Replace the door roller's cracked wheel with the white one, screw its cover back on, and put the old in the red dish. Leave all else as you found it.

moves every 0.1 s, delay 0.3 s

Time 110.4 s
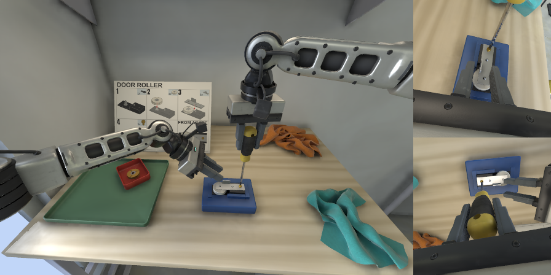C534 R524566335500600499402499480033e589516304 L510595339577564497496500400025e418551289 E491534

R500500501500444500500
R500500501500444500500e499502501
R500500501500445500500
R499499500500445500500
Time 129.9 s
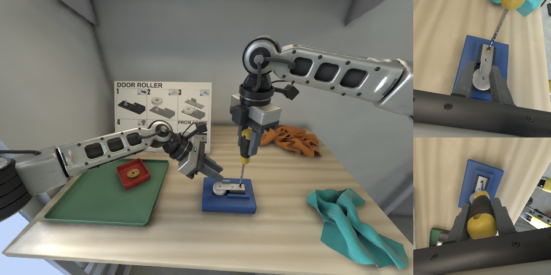C534 R524568336501600500526499404033e589524306 L510595339577564497496500400025e418551290 E491534

R500504500500557500500e502496498
R500504500501557500500e502495498
R500504500501557500500e502496498
R500504500500557500500e501497499
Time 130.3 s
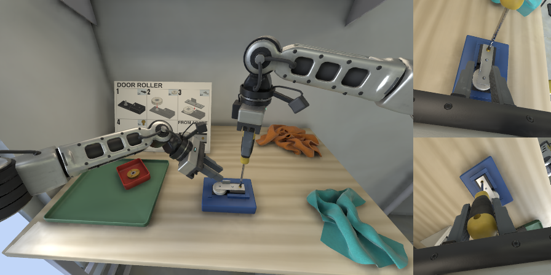C534 R524568335501600499446500416033e589522306 L510595339577564497496500400025e418551290 E491534

R500504500500557500500e501497499
R500504500500557500500e501497499
R500504500500557500500e500497499
R500504500500553500500e500497499
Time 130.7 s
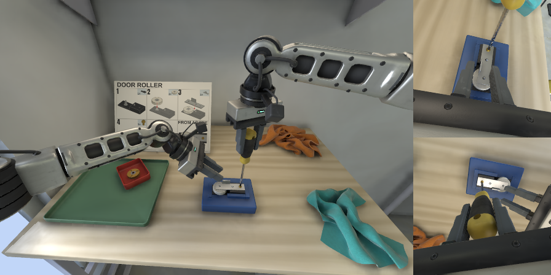C534 R524568335500600499401500484033e589520305 L510595339577564497496500400025e418551290 E491534

R500504500500533500500
R500504500500513500500
hold
hold
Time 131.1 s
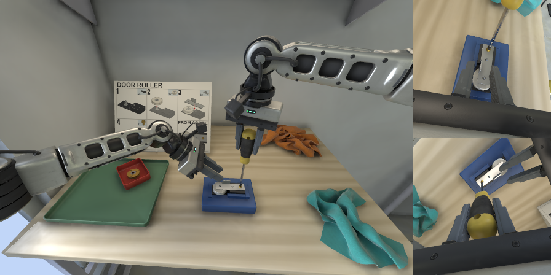C534 R524568335500600500418500557033e590519305 L510595339577564497496500400025e418551290 E491534

R500500500
R500496500500496500500
R500495500500477500500
R501497500500457500500
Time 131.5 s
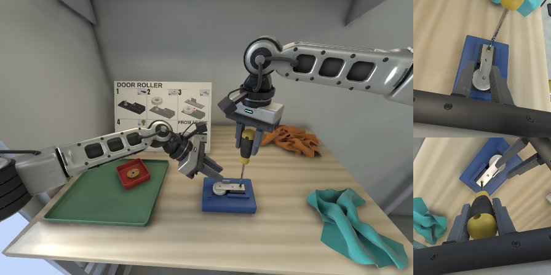C534 R524568335500600500421500561033e589519305 L510595339577564497496500400025e418551290 E491534

R501500500500447500500
R501499501500445500500
R501499500500445500500
R500500500500444500500e499502501
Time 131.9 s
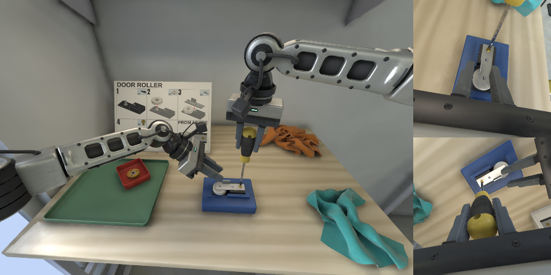C534 R524566335500600500401500511033e590520305 L510595339577564497496500400025e418551289 E491534

R500500501500444500500
R500500501500445500500
R500500500500445500500
R500500500500444500500
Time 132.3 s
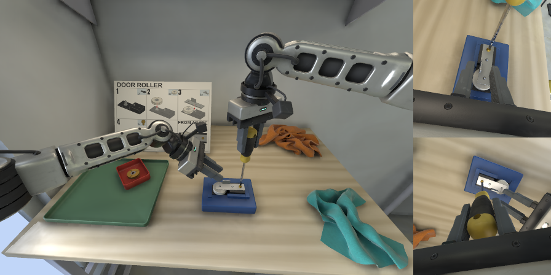C534 R524566335500600499425499433033e589522305 L510595339577564497496500400025e418551289 E491534

R500500501500444500500e499502501
R500500501500445499500
R500500501500445500500
R499500500500444500500
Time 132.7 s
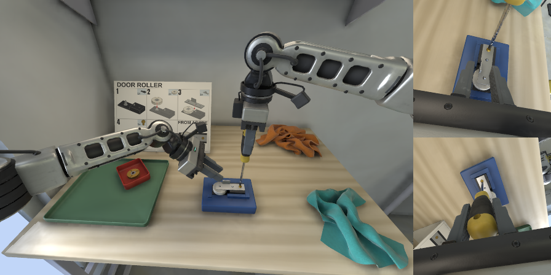C534 R524566335500600499499499400033e589524306 L510595339577564497496500400025e418551289 E491534

R499499500500444500500
R499500500500445500500e500500500
R500500500500445500500
R500499500500444500500
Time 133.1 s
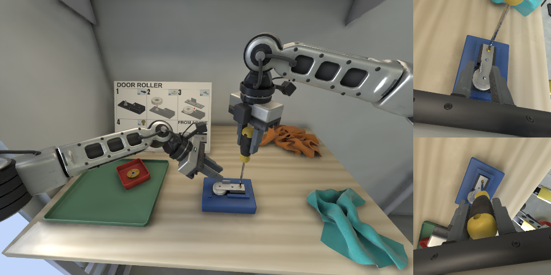C534 R524566336500600500566500425033e589525306 L510595339577564497496500400025e418551289 E491534

R499500500500444499500
R499500500500445499500
R499500499500445500500
R500501499500447500500
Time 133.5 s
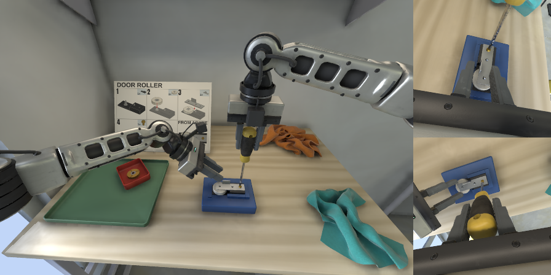C534 R524566336500600500600500510033e588526307 L510595339577564497496500400025e418551289 E491534

R500505500500459500500
R500507500500476500500
R500506500500496500500
R500504500500514500500e501497499
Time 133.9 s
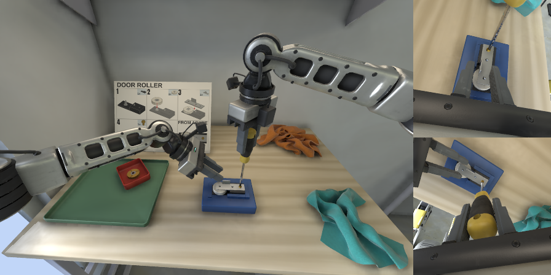C534 R524567336500600501567500575033e588528307 L510595339577564497496500400025e418551289 E491534

R500504500500534500500
R500504500500549501500
R501504501500555501500
R501504501499556501500
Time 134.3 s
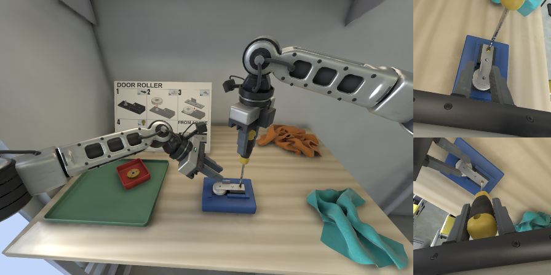C534 R524568336500600501573499569033e588528307 L510595339577564497496500400025e418551290 E491534

R500504501500557501500
R500504500500557500500e501496499
R500504500500557500500
R500504500500557501500
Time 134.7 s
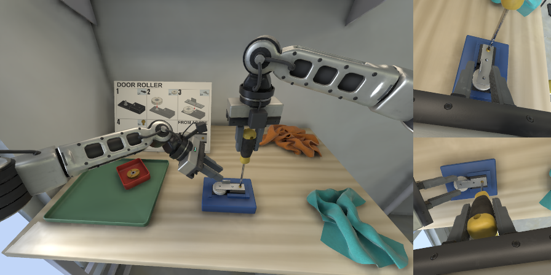C534 R524567336501600500599499485033e589527307 L510595339577564497496500400025e418551290 E491534

R500504500500557501500
R500504500500557501500
R500504500500557501500
R500504500500556501500e503497498
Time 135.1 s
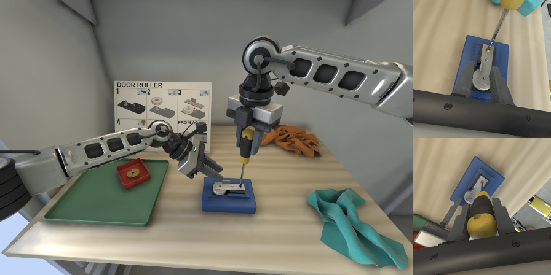C534 R524568336501600500555499416033e589525307 L510595339577564497496500400025e418551290 E491534

R500504500500556501500e502495498
R500504499501557500500
R500504499501557500500
R500504500500557500500
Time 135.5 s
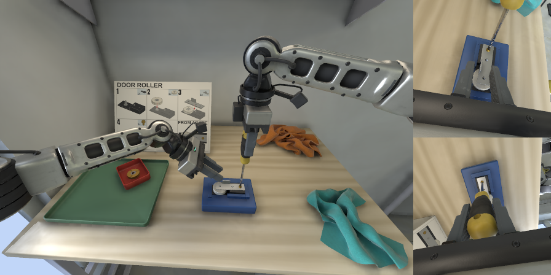C534 R525568336501600499475499403033e589524306 L510595339577564497496500400025e418551290 E491534

R500504501500557501500
R500504500500557500500
R499504500500557500500e500494499
R499504500500557500500
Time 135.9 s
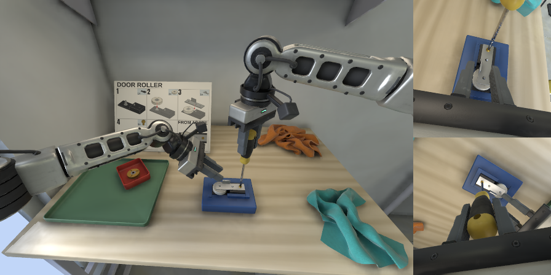C534 R524568335500600499411500454033e589523306 L510595339577564497496500400025e418551290 E491534

R500504500500557500500
R500504500500553500500
R500504500500534500500
R500504500500513500500
